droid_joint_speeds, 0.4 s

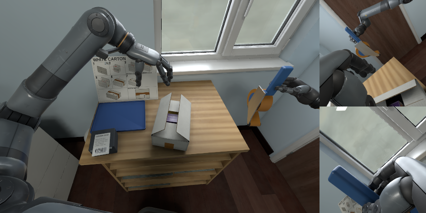R joints 31 51 8 53 128 -82 9, 620 -395 336, -9 100 0, 100 9 2, 16, tips 17 29 123, 25 62 124, 6 61 124, -14 61 121. L joints 45 55 -18 117 101 -82 -20, 498 92 389, 2 -13 -99, -14 98 -14, 92, tips 17 9 123, 28 -98 126, 6 -102 124, -18 -103 121. Torso joints 778. Base. Camera 116 6 682, 67 11 -74, 16 -99 0

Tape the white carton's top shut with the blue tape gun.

[-0.16, 0.04, 0.07, 0.19, 0.08, 0.03, 0.04, 0.99, 0.000, 0.000, 0.000, 0.000, 0.000, 0.000, 0.000, 0.000, 0.000, 0.000, 0.000, 0.000, -0.03, 0.05, 0.05, 0.16, 0.01, 0.01, 0.10, 0.04, 0.000, 0.000, 0.000, 0.000, 0.000, 0.000, 0.000, 0.000, 0.000, 0.000, 0.000, 0.000, 0.000, -0.003, 0.000, 0.005]
